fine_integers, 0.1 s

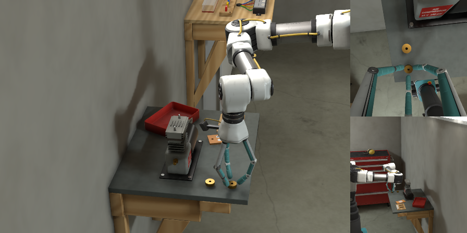R 477 87 828, 0 0 -100, -71 -71 0, 28, tips 0 -21 199, 17 10 199, -18 9 199. Base. Camera 567 1456 1832, 4 -87 -50, -100 -3 -4
47707,8679,82787,-28996,12029,2,2819,0,-2116,19915,1718,1015,19912,-1803,948,19895,0,0,0

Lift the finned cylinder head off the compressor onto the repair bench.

48027,8546,88753,-27407,13118,-880,5190,0,-3450,19915,2938,1730,19912,-3026,1662,19895,9,-2,0
